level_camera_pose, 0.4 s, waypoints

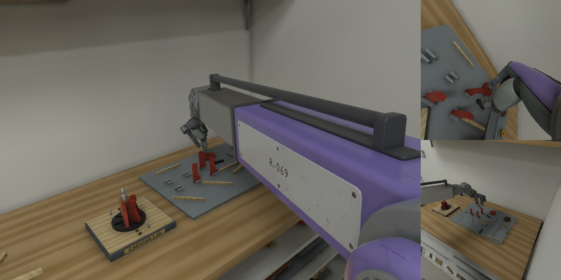R -61 397 944, 27 94 21, -61 0 79, 7, tips 15 29 122, 15 66 123, 7 37 86, -9 32 78, -18 32 70. Base. Camera 498, -3 37 93, 100 7 0
R485599486527594521439500579007t500500500i500500500m500500500r500500500l500500500 B500500500

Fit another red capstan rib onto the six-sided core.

R485605486527594521439500579007r500500499l501500500
